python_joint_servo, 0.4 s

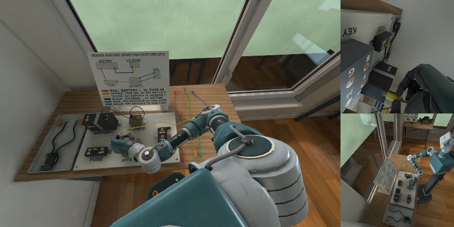R joints 39 32 -94 130 -34 -71 3, 405 67 130, 92 -14 -37, 16 99 1, 0, tips 18 36 106, 18 56 108, 7 44 67, -10 42 59, -21 41 53. Torso joints 757. Base. Head -29 57. Camera 113 -36 645, 47 -26 -84, -48 -88 0
arm.servo_j([0.682, 0.553, -1.647, 2.277, -0.587, -1.232, 0.044])
arm.gripper.move(0.000)
arm.move_thumb(0.018, 0.036, 0.106)
arm.move_index(0.018, 0.056, 0.108)
arm.move_middle(0.007, 0.044, 0.067)
arm.move_ring(-0.010, 0.042, 0.059)
arm.move_little(-0.021, 0.041, 0.053)
torso.move(0.757)
base.move(0.000, 0.000, 0.000)
head.move(-0.499, 1.001)

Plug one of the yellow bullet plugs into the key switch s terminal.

arm.servo_j([0.671, 0.552, -1.654, 2.261, -0.609, -1.222, 0.053])
arm.move_thumb(0.018, 0.039, 0.105)
arm.move_index(0.019, 0.053, 0.107)
head.move(-0.498, 1.000)
